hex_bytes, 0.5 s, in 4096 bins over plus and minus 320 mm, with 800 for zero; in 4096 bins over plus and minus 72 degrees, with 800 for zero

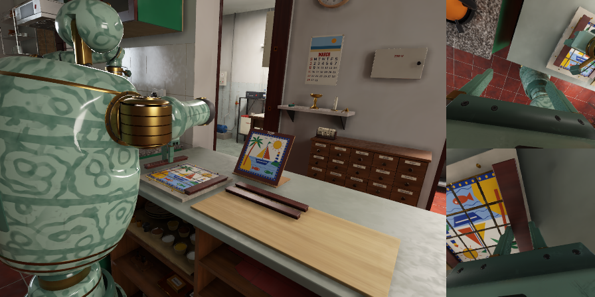R -229 345 1070, 0 100 -1, -76 1 66, 34. L -454 118 1090, 0 100 0, 85 0 -53, 110. Base. Camera 413, 1 26 97, 100 -6 0

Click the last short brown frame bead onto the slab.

8028298187FE7FD7DBCF3800800800800800800000800800800
